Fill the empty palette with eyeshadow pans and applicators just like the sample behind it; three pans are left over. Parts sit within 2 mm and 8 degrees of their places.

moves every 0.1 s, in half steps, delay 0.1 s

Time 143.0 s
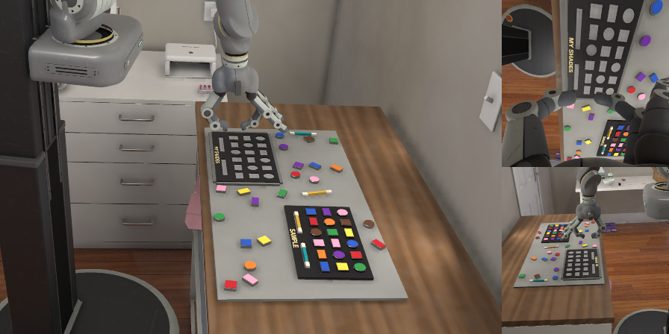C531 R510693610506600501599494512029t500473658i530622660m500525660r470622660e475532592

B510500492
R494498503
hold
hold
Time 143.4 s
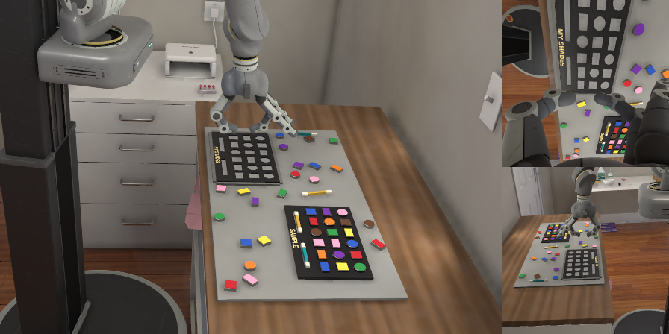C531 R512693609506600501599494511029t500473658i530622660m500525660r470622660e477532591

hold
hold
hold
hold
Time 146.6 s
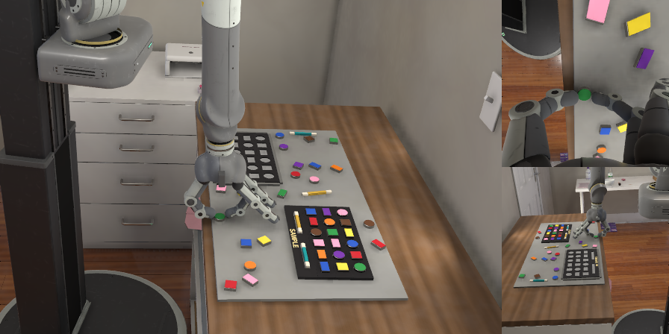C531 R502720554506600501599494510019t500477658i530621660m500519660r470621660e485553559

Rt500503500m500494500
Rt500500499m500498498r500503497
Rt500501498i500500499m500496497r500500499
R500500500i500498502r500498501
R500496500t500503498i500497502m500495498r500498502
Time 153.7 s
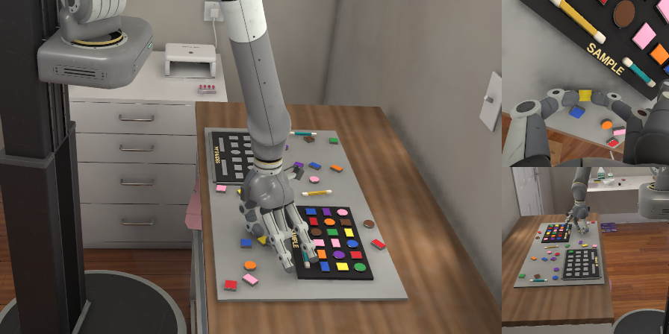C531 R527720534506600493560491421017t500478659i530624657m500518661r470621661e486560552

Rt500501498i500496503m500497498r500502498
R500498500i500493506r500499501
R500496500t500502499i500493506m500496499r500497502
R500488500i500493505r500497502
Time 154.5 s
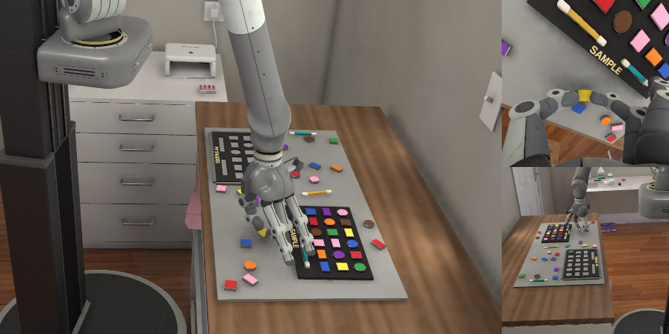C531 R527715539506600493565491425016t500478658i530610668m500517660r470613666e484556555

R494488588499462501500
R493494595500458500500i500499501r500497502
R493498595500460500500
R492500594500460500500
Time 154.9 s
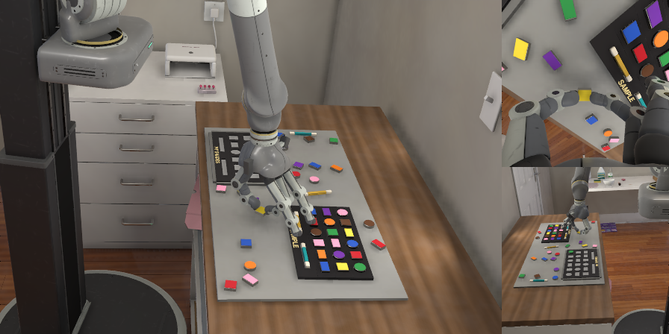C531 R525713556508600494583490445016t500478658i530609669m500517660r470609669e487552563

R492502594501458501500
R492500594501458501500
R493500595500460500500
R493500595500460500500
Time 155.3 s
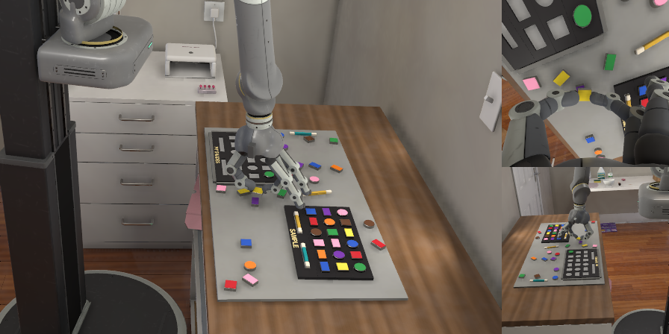C531 R523713579509600498597490477016t500478658i530608669m500517660r470608670e493548583

R493502595501460501500
R493506581501464501500
R494510568500470500500
R496516548500478500500
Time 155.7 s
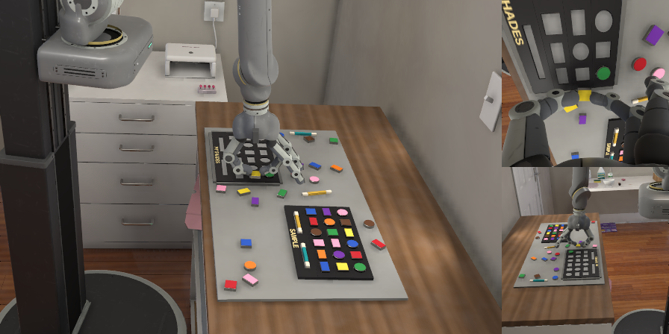C531 R522714596509600500600491502016t500478658i530608669m500517660r470608670e496548594

R498516531500488500500
R500510511
R499504501500498500500
R499500499
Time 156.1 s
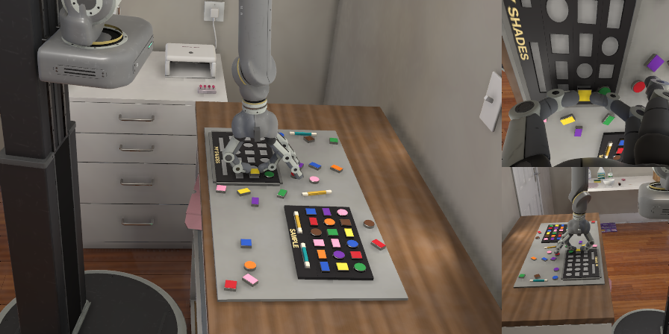C531 R521717602509600501599491510016t500478658i530608669m500517660r470608670e499551604

hold
R500500500
R500504500
R500508500
R503510500
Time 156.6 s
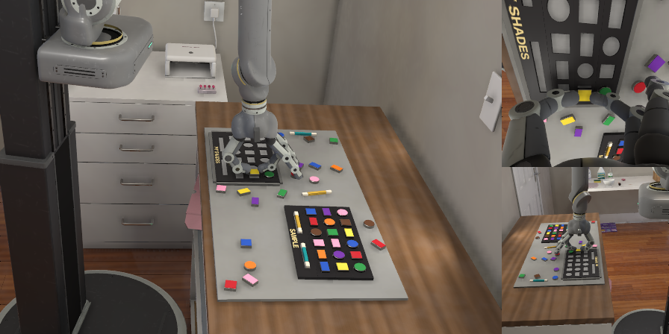C531 R521718602509600501599491510016t500478658i530608669m500517660r470608670e499551605

R500508500
R500504500
hold
R500500500
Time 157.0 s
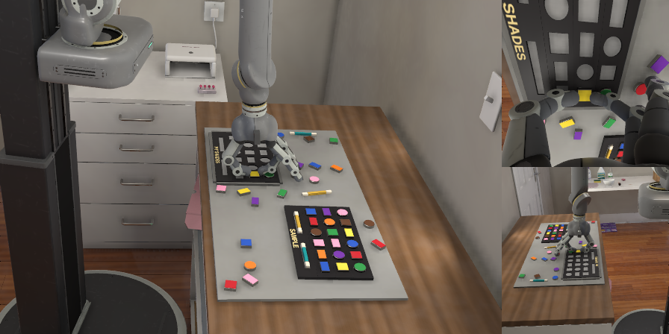C531 R522719602509600501599491510016t500478658i530608669m500517660r470608670e500552605

hold
Rt500501500m500497498
R500502500m500499499
Rt500499500m500501500
R500500500t500497500m500502500
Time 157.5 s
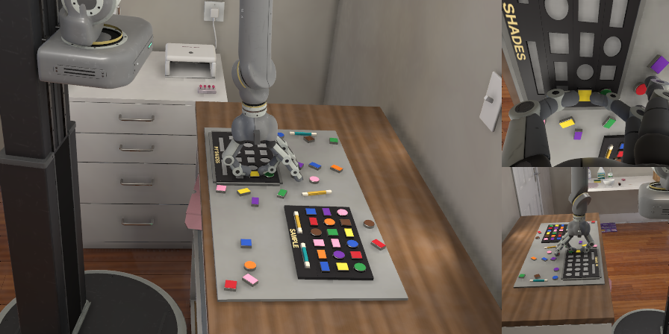C531 R522719602509600501599491510017t500478658i530608669m500518660r470608670e500552605

R500494500m500503500
R500486500
R503480500500498500500t500499500i500506496m500503500r500506496
R517478508500488500500t500501500i500511492r500511492
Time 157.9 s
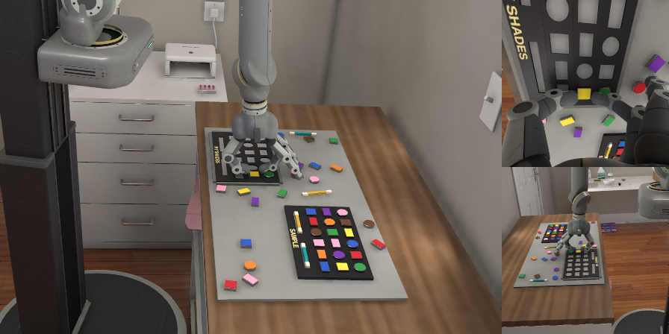C531 R522716602509600501599491511022t500475658i530609668m500521660r470609669e498550603

R536478517500478500500i500512491m500501500r500513490
R559484525499464501500i500510492r500510492e494510407
R576490533500454503500i500507495r500507494e504530397
R586494534501450501500e513542419
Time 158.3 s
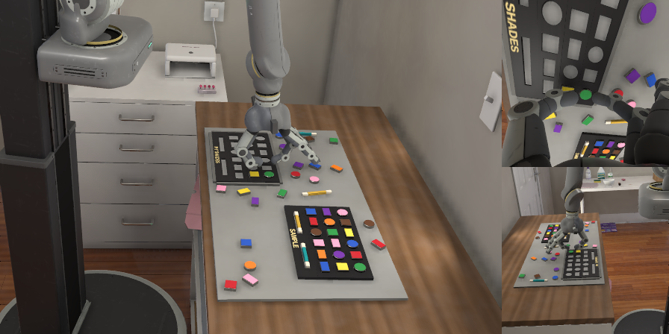C531 R533713607508600502593492536022t500476658i530622659m500522660r470622659e497552586

R585498538501450501500i500502498e521550443
R583500540499450501500r500501499e524554460
R580502537499450501500e526556478
R572506532500454500500
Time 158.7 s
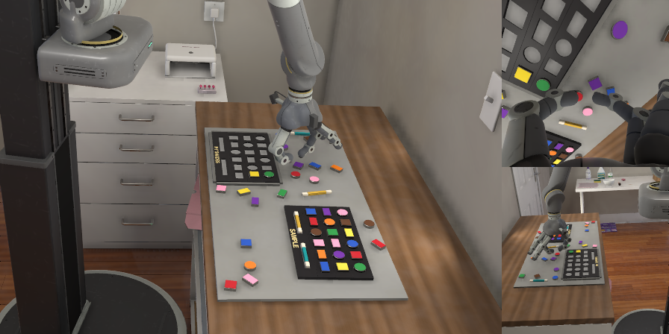C531 R552713616505600504573494568022t500476658i530624657m500522660r470624657e503564577

R560508526500462500500r500501500
R542508520500474500500
R524508512500484500500
R511504505
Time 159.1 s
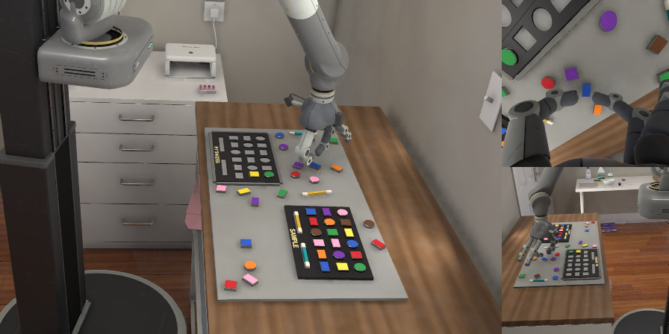C531 R561714620503600505556495582022t500476658i530624657m500522660r470625657e507572577

hold
hold
hold
R500512500501504499500
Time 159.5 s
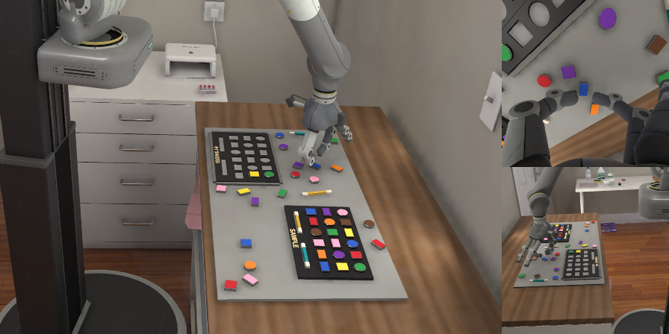C531 R562714620503600505556494583022t500476658i530624657m500522660r470625657e507572577

R501524499501506499500
R501526499500504500500
R500518500t500504500m500496500
R499510499t500505500m500495500
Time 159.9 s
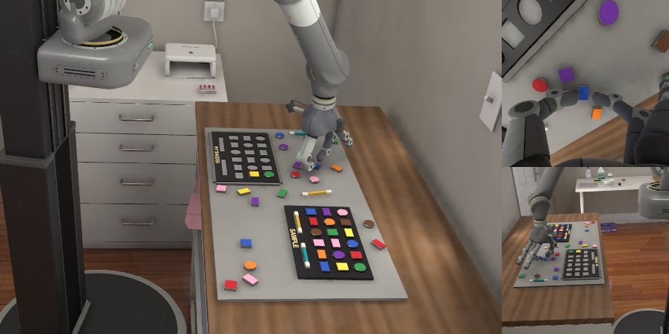C531 R562719620503600505559494581021t500477658i530624657m500521660r470625657e508575578

Rm500495500
Rt500504500m500495500
Rt500503500m500495500
Rt500503500m500495500
Rt500499499m500498499
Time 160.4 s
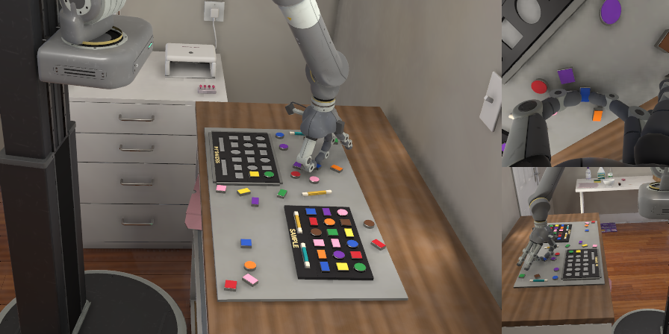C531 R562720620503600505558494581011t500481658i530624657m500515661r470625657e509575578

Rt500501498i500497503m500496497r500496503
Ri500495505r500494505
R500496500t500503499i500493506m500496498r500493506
R500488500i500492506r500492506
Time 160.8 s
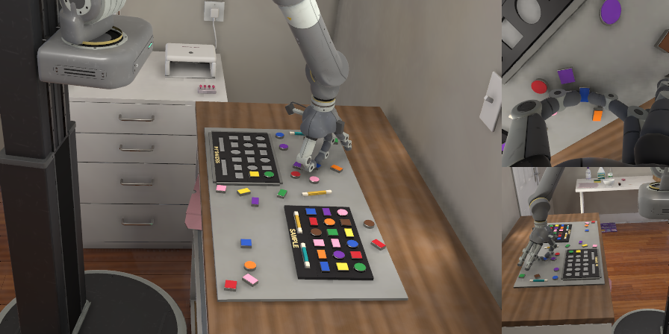C531 R562719620503600505558494581011t500480658i530620661m500514660r470620661e508575578

R496480499500502500500i500494505r500492506
R477478492500510500500i500493505
R456478483500522500500i500494504r500494504
R427482473500534500500i500498501r500495503
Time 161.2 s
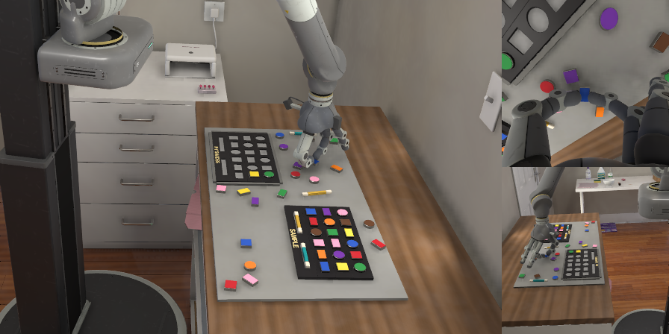C531 R559716619504600505563494578010t500481658i530613667m500514660r470612667e507571578

R407488465500544500500i500498501e468438505
R397496461500548500500i500497502e469440515
R397500461500550503500
R398500462500550503500
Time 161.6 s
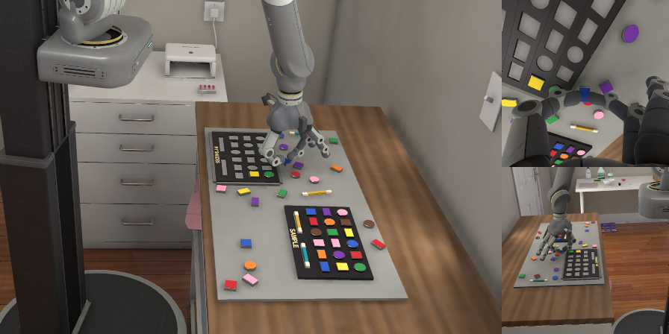C531 R536714610506600503587494549010t500481658i530609669m500514660r470608669e499555582

R400502464499548501500
R410504467499542501500
R426508474499536501500
R448514482499526501500
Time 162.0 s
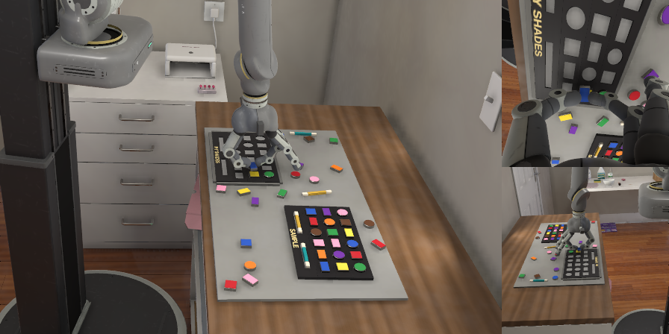C531 R518714603506600502598494521010t500481658i530608670m500514660r470608669e496548594

R468518487499516501500
R483514492499508501500
hold
hold
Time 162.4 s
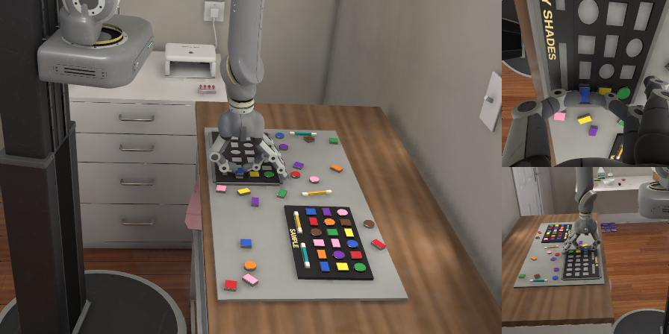C531 R512717601506600501599494510010t500481658i530608670m500514660r470608669e498550609

hold
R500504500
R500506500i500501499m500497499r500501500
R500508500i500503498r500502499
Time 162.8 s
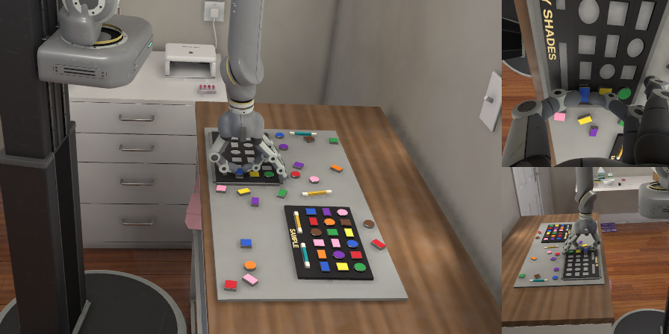C531 R512717601506600500599494511010t500481658i530608670m500514660r470608669e498550609

R501508499t500502499i500504497r500504498
Ri500505497m500497499r500504497
R500500500i500505497r500505497
Ri500505497m500498499r500504497
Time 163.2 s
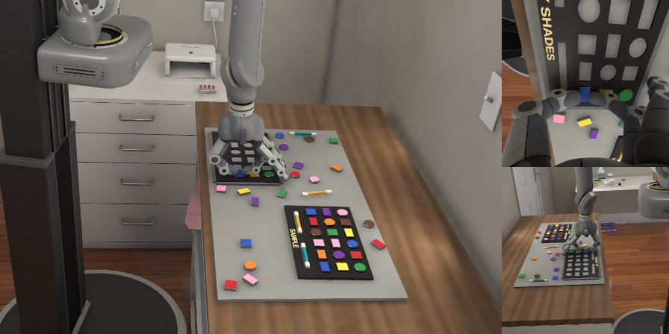C531 R512719601506600500599494511010t500481658i530613666m500515661r470613666e499552610

Ri500503497r500503497
Rt500501499i500501499r500502498
R500502500i500499500m500499500r500503498
Rt500499500i500499501m500501500r500503498
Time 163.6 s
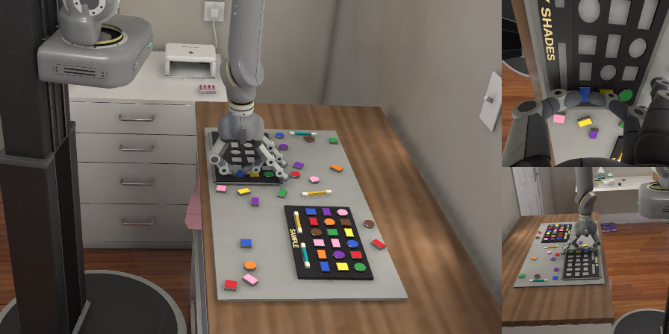C531 R512719601506600500599494511010t500481658i530616664m500515661r470613667e499552611

R500498500t500498500m500502500
R500494500t500496500m500504500
R500486500t500498500i500503498r500504497
R500480494t500498500i500506495m500504500r500506495
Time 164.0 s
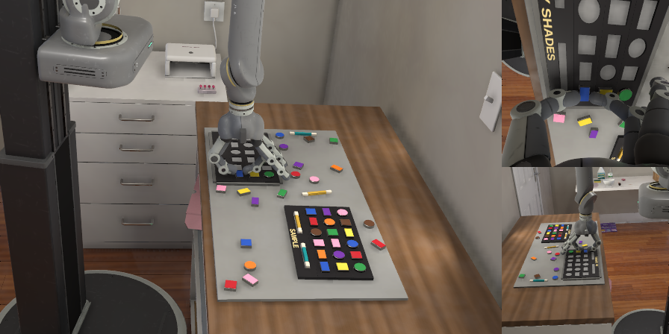C531 R512717601506600500599494511016t500478658i530615665m500518661r470616665e498550609

R499478477501502499500t500495500i500507494m500507499
R499480458i500506495r500505496
R497486436500504500500i500505496r500505496
R496492422r500505496
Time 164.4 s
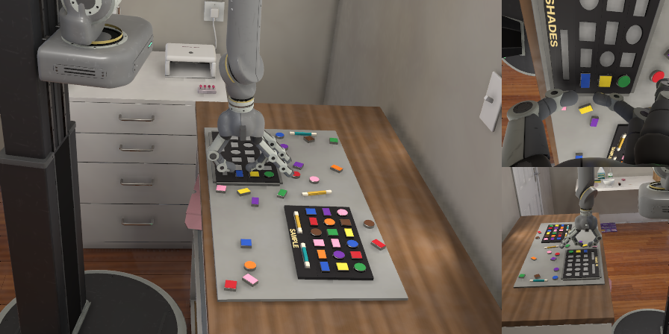C531 R512713592506600500599494509026t500475658i530624658m500524660r470621660e495546597

R497496415500504500500r500503497
R497498412500506500500
R497500410500506500500r500502498e455508381
R497500404500506500500e451510391
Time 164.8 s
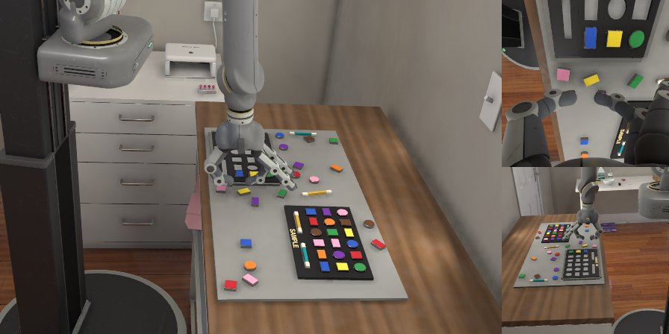C531 R512713573506600500600494505028t500473658i530625657m500525660r470624658e488547573

R497500401500506500500e449512403
R497500401500506500500e445514407
R498500400500506500500e441518411
R497500398500506500500e439520418
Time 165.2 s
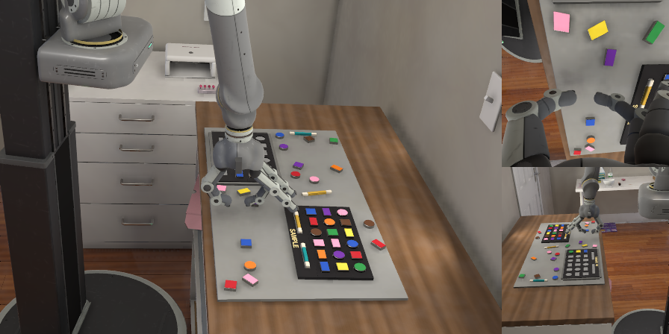C531 R511713551506600500600494501028t500473658i530625657m500525660r470624657e475550552

R497500398500506500500e440522427
R498500400500506500500
R498498400500506500500
R497500401500506500500
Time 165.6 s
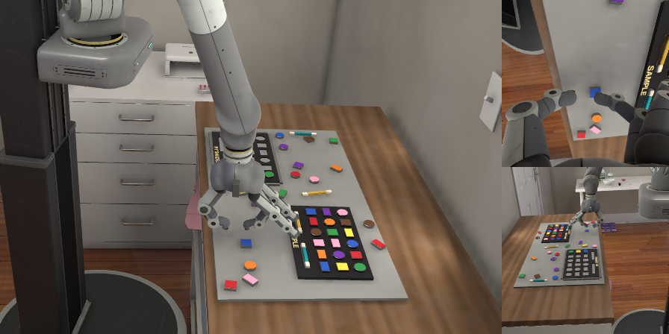C531 R511712529505600500600495496028t500473658i530625657m500525660r470625657e463555536

R497500401499506499500
R498500400499506499500
R497502404500506500500
R499506417500504500500
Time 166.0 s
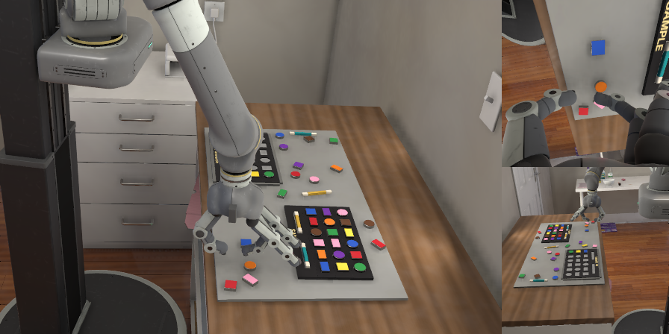C531 R510713507505600500600495492028t500473658i530625657m500525660r470625657e454563527

R499508434499504499500
R500508456
R498506476
R500502489
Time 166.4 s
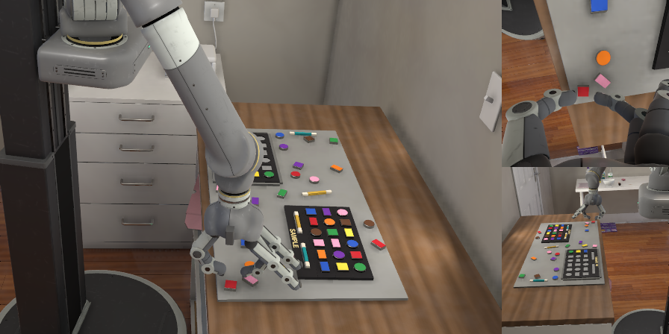C531 R510714496506600500599494490028t500473658i530625657m500525660r470625657e451568523

hold
hold
hold
R499512501500498500500e498512493
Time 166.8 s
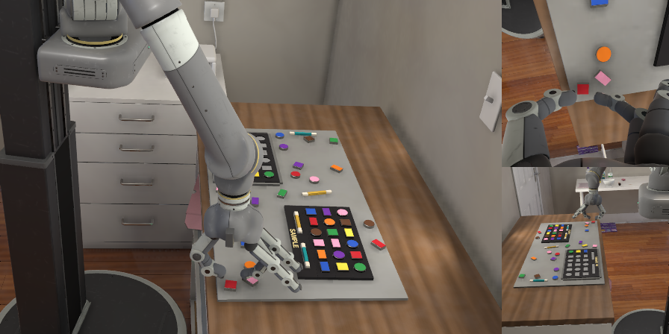C531 R510714496506600499599494490028t500473658i530625657m500525660r470625657e451568523

R497524500500496500500
R499526501
R501516499t500504500m500496500
R500510500t500505500m500495500
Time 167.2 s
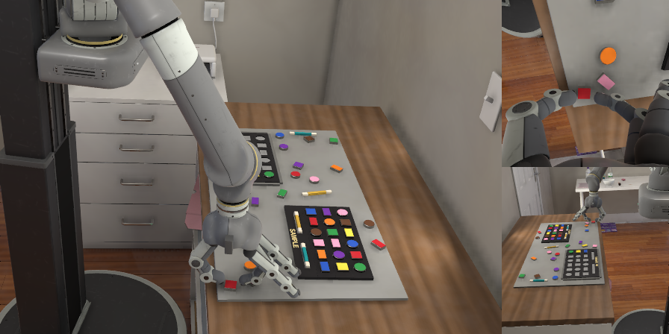C531 R510719496506600500600494492027t500474658i530625657m500524660r470625657e452571522

Rt500505500m500495500
Rt500504500m500495500
Rt500503500m500495500
Rt500503500m500495500
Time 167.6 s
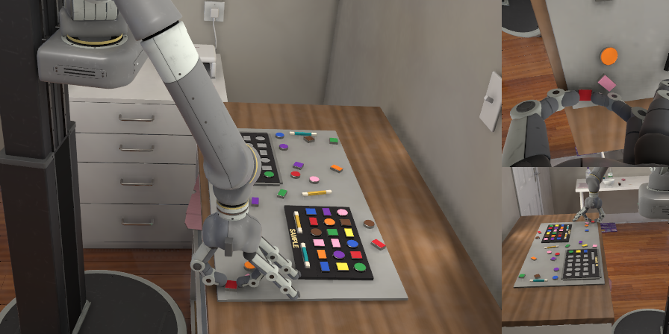C531 R510720496506600500599494492016t500479659i530625657m500518661r470625657e452572522

Rt500499499m500498499
Rt500501498i500497502m500497497r500495504
Ri500495505r500493506
R500496500t500503498i500494505m500496498r500493506
R500488500i500492506m500496499r500492506
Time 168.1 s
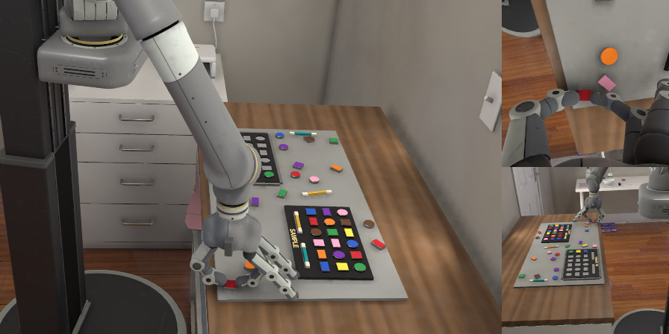C531 R510720496506600500599494492017t500478658i530621660m500518660r470620661e452571522

R502480504t500503499i500492506r500492506
R504478523500498500500i500493505
R509478546i500494504r500494504
R514482573500496500500
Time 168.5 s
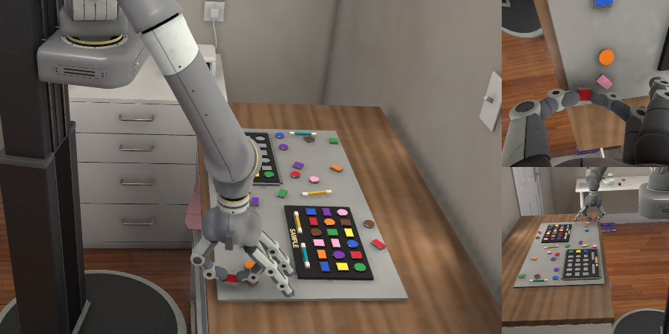C531 R511716499506600500600494493016t500478658i530612667m500518660r470612667e453566524

R517488593
R519496600501496501500e539468537
R519500603501494501500e545474540
R517500601e549476544
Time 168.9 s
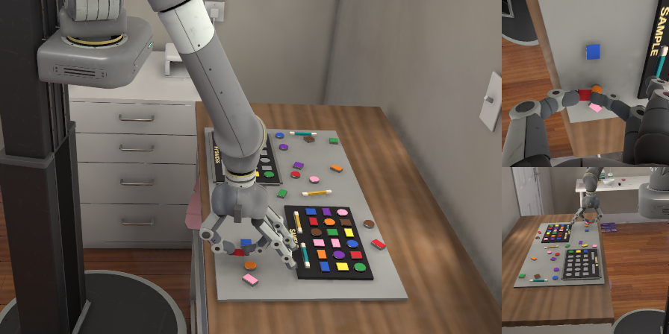C531 R514714519506600500600494496016t500478658i530609669m500518660r470609669e462559533

R517500601500496500500e552476549
R519500600500494500500e556478555
R517500601e556480560
R517500601501496501500e554482565
